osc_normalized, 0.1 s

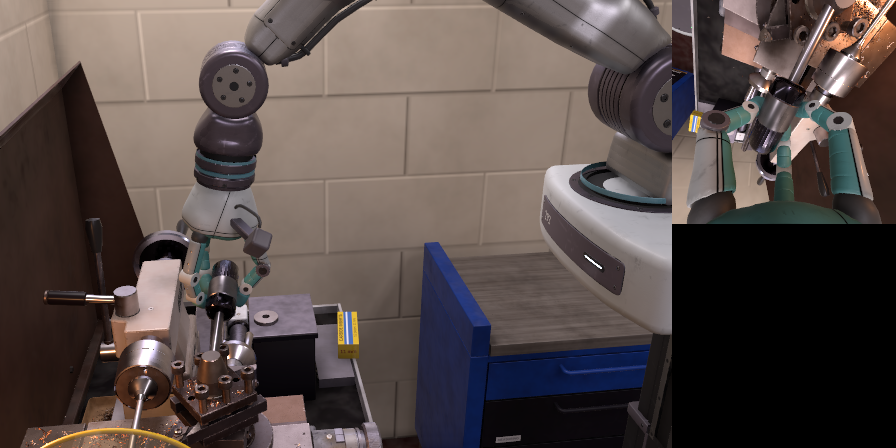R 529 5 353, 15 0 -99, 98 -11 15, 23, tips 0 -27 123, 14 8 121, -11 6 119. Camera 486 677 716, -12 -91 -39, -99 13 0

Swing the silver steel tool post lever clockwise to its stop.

[-0.040, 0.008, 0.000, 0.016, -0.007, -0.115, 0.86, 0.000, 0.000, 0.000, 0.000, 0.000, 0.000, 0.000, 0.000, 0.000]
